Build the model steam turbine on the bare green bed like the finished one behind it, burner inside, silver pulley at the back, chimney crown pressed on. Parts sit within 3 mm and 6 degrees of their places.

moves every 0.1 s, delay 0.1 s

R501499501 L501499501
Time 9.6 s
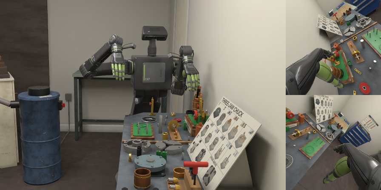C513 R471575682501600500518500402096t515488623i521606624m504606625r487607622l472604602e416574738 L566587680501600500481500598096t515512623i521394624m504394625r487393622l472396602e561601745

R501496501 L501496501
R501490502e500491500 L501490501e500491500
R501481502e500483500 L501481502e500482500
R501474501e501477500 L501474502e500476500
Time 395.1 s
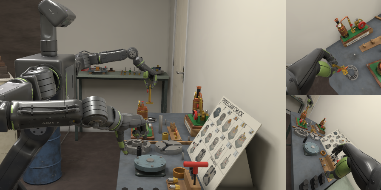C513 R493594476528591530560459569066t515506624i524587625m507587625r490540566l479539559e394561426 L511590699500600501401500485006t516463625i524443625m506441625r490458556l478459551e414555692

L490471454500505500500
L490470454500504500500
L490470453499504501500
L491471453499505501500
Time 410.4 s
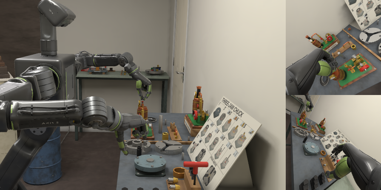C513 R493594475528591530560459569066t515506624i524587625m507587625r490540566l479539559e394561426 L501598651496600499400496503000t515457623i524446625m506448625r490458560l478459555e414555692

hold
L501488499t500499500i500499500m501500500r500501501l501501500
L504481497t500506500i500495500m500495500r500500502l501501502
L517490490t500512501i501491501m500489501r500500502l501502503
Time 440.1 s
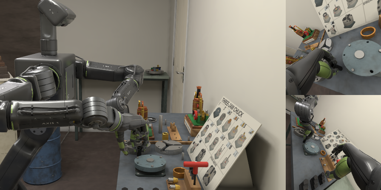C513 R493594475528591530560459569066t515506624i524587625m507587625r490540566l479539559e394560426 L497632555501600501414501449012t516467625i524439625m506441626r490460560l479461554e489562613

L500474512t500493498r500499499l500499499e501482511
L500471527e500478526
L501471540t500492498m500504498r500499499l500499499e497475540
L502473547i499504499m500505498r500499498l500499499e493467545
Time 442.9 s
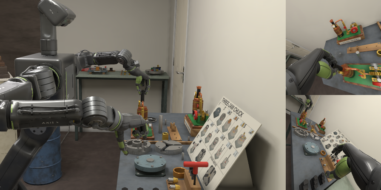C513 R493594475528591530560459569066t515506624i524587625m507587625r490540566l479539559e394560426 L501593662501600501414501449011t516467624i523439625m507441626r490457556l478458551e416554692

hold
hold
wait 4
L500499499
hold
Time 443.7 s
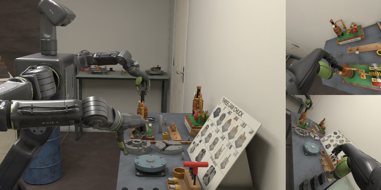C513 R493594475528591530560459569066t515506624i524587625m507587625r490540566l479539559e394560426 L501594662502600501414502449011t516467624i523439625m507441626r490457556l478458551e416554692

hold
hold
L500503500501500500500
L500505499
L500506499501500501500
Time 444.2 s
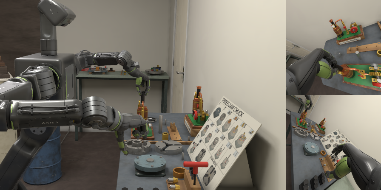C513 R493594475528591530560459569066t515506624i524587625m507587625r490540566l479539559e394560426 L501595661502600502414502449011t516467624i523439625m507441626r490457556l478458551e416554692

L500505500
L500504500501500500500m499506497
L499504501
L499504501
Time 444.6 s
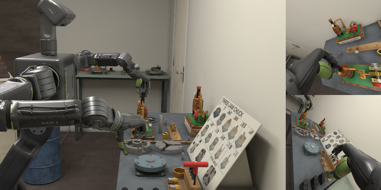C513 R493594475528591530560459569066t515506624i524587625m507587625r490540566l479539559e394560426 L501596661502600503414503449011t516467624i523439625m506442625r490457556l478458551e417554692

hold
hold
hold
hold
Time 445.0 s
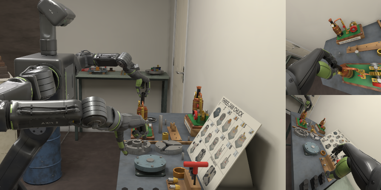C513 R493594475528591530560459569066t515506624i524587625m507587625r490540566l479539559e394560426 L501596661502600503414503449011t516467624i523439625m506442625r490457556l478458551e417554692

L499500501
L499498501t499492498m500504499
L500497501
L500496501
hold
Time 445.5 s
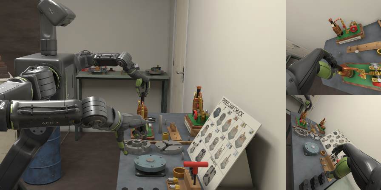C513 R493594475528591530560459569066t515506624i524587625m507587625r490540566l479539559e394560426 L501596661501600503414503449011t515467624i523439625m506442625r490457556l478458551e417554692

hold
hold
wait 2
L499501500500500499500
L499504499501500499500
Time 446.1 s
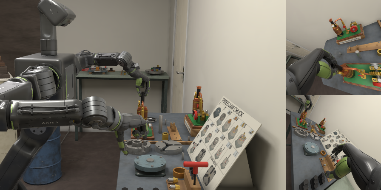C513 R493594475528591530560459569066t515506624i524587625m507587625r490540566l479539559e394560426 L501595661501600503414503449011t515467624i523439625m506442626r490457556l478458551e417554692

L499505499
L499504500
hold
hold
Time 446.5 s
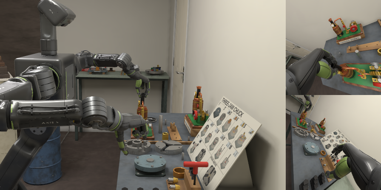C513 R493594475528591530560459569066t515506624i524587625m507587625r490540566l479539559e394560426 L501597661502600504414504449011t515467624i523439625m506442626r490457556l478458551e416554692

hold
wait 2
L500503500
L500507500499500500500
L499508500
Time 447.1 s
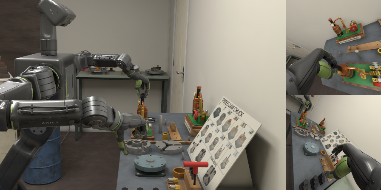C513 R493594475528591530560459569066t515506624i524587625m507587625r490540566l479539559e394560426 L501598661502600504414504449011t515467624i523439625m506442626r490457556l478458551e416554692

L499506500
hold
Li499505498
hold
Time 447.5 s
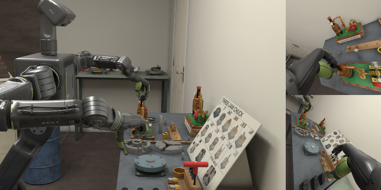C513 R493594475528591530560459569066t515506624i524587625m507587625r490540566l479539559e394560426 L501600661502600503414504449011t515467624i523439625m506442625r490457556l478458551e416555692

hold
hold
hold
hold
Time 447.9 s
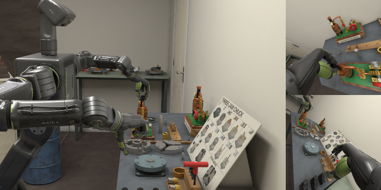C513 R493594475528591530560459569066t515506624i524587625m507587625r490540566l479539559e394560426 L501600661502600503414504449011t515467624i523440625m506442625r490457556l478458551e416555692

hold
hold
hold
hold
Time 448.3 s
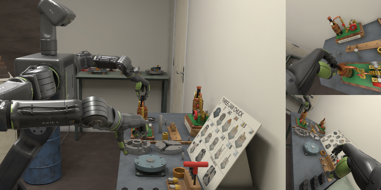C513 R493594475528591530560459569066t515506624i524587625m507587625r490540566l479539559e394560426 L501600661502600503414504449011t515467624i523440625m506442625r490457556l478458551e416555692

hold
hold
hold
hold
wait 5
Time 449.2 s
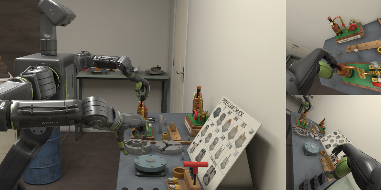C513 R493594475528591530560459569066t515506624i524587625m507587625r490540566l479539559e394560426 L501600661502600503414504449011t515467624i523440625m506442625r490457556l478458551e416555692

Lt500494498i500503499m500503498
L500500500t500498500i500501500m500501500
Lt500501500i500499500m500499500
L500498500t500504500i500497500m500497500
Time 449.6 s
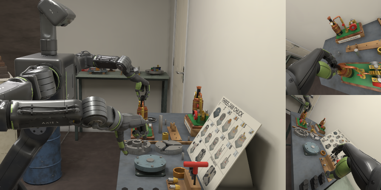C513 R493594475528591530560459569066t515506624i524587625m507587625r490540566l479539559e394560426 L501600661502600503414504449011t515467624i524439625m506442625r490457556l478458551e416555692

L500492500t500505500i500494500m500493500r500500501
L500485500t500507500i500492500m500490500r500503503l500500503
L500483500t500504500i500495500m500493500r500502506l501502505
L499484500i500499500r500501504l501503506
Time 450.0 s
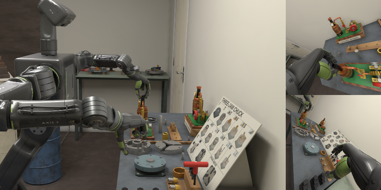C513 R493594475528591530560459569066t515506624i524587625m507587625r490540566l479539559e394560426 L501598661502600503414503449023t515472624i524434625m506435625r490458557l478458552e416554692

L499487500m501500500r500500503l500501503
L500492500r500500502l500500502
L500495500r500500502l501501502
L500498500r500500502l501501503
